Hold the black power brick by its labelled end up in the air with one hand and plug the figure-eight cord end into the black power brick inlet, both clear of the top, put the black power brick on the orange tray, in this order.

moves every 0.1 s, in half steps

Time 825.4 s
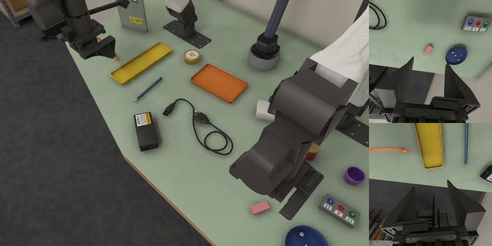C552 R433632418500600499571499430075 L539631314500600501572500430075

L500500500500500500494
L493502507499500502500
L482506519496498502493
L466508540491496506500
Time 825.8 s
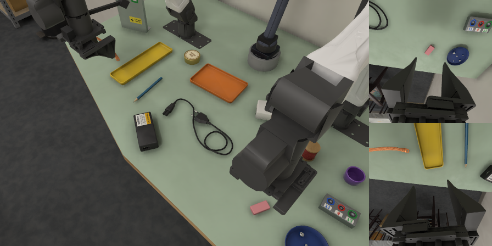C552 R433632418500600499571499430075 L537632316499600499572500430062

L447510561487494508494
L432512577483492511500
L423512586482492512494
L419514593482492512500
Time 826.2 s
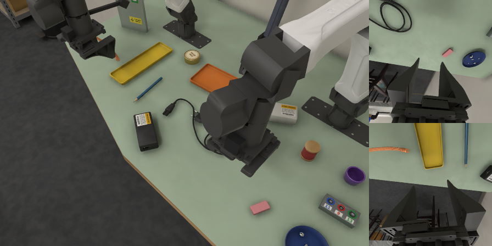C552 R433632418500600499571499430075 L525635330492599489575499433050

L418516594482490512494
L421518596481490511500
L426516600481490511500
L427516598482492512500
